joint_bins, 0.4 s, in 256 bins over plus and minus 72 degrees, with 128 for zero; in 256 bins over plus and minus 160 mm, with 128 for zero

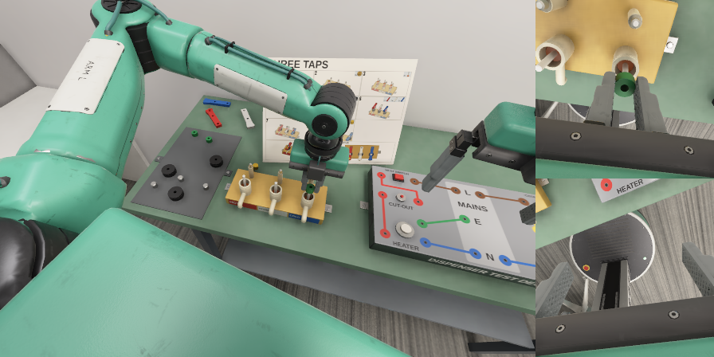R joints 114 45 -84 127 -63 97 -95, 395 -156 288, 0 0 -100, 0 -100 0, 110. L joints 102 30 -103 121 95 -80 99, 451 73 110, -1 1 -100, 18 -98 -1, 20. Torso joints 614. Base. Head 25 52. Camera 123 32 544, 55 26 -79, 43 -90 0

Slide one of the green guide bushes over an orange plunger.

128 128 128 128 128 128 128 255 127 128 127 128 126 129 128 26 128 128 128 128 128 128
